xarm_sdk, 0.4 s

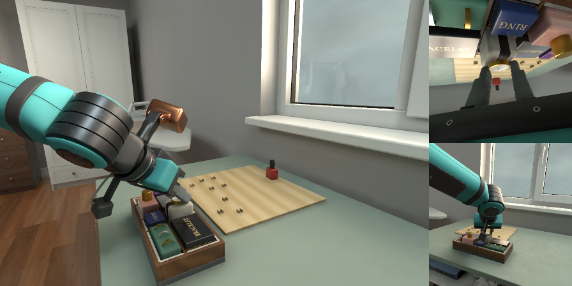R 721 -2 87, 52 47 -71, -68 74 0, 29. Camera 685 -452 297, 24 94 -23, 97 -26 -3
arm.set_servo_cartesian([721.0, -1.8, 86.7, -179.8, 44.6, -137.4])
arm.set_gripper_position(221)

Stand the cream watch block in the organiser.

arm.set_servo_cartesian([720.8, -1.3, 69.6, -179.9, 44.5, -137.4])
arm.set_gripper_position(154)
